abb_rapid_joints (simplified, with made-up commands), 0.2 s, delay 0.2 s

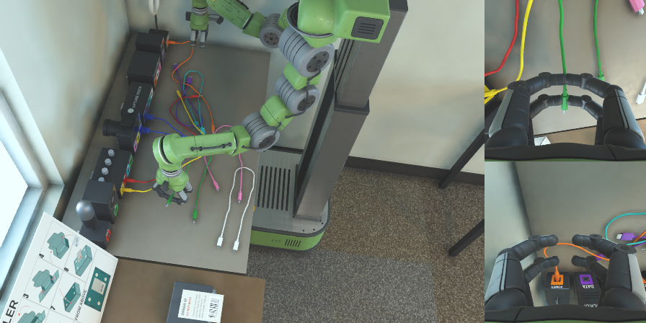R joints 11 -12 41 87 115 154 13, 443 -268 75, 1 0 -100, 0 100 0, 18, tips 19 -17 131, 18 17 130, -18 17 131, -18 -18 130. L joints 35 -2 30 84 121 147 69, 408 429 52, 0 1 -100, -96 28 0, 0, tips 19 5 129, 18 -5 129, -18 -11 129, -18 10 129. Torso joints 695. Base. Camera 207 1142 1337, 0 -57 -82, -99 -11 8
T_ROB_R: MoveAbsJ [11.2,-12.5,41.2,86.9,114.6,154.4,13.1], v10, fine, tool0;
T_ROB_R: g_MoveTo 18.4;
T_ROB_R: Set_thumb [18.7,-16.9,130.8];
T_ROB_R: Set_index [18.4,17.4,130.5];
T_ROB_R: Set_middle [-18.4,17.0,130.6];
T_ROB_R: Set_ring [-18.4,-17.6,130.5];
T_ROB_L: MoveAbsJ [35.1,-2.2,30.2,84.2,120.7,146.6,69.4], v10, fine, tool0;
T_ROB_L: g_MoveTo 0.0;
T_ROB_L: Set_thumb [18.9,4.6,128.7];
T_ROB_L: Set_index [18.4,-4.6,128.6];
T_ROB_L: Set_middle [-18.4,-10.5,128.6];
T_ROB_L: Set_ring [-18.4,9.9,128.6];
Set_torso [695.4];
Set_base [0.0,0.0,0.0];

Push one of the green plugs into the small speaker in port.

T_ROB_R: g_MoveTo 18.1;
T_ROB_R: Set_thumb [18.7,-17.5,130.7];
T_ROB_R: Set_index [18.4,17.9,130.5];
T_ROB_R: Set_middle [-18.4,17.0,130.2];
T_ROB_R: Set_ring [-18.4,-18.2,130.9];
T_ROB_L: MoveAbsJ [35.2,8.8,30.8,68.8,126.6,138.8,32.8], v400, fine, tool0;
T_ROB_L: Set_thumb [18.5,-14.7,112.3];
T_ROB_L: Set_index [18.4,23.9,102.5];
T_ROB_L: Set_middle [-18.4,19.3,105.4];
T_ROB_L: Set_ring [-18.4,-19.2,103.9];
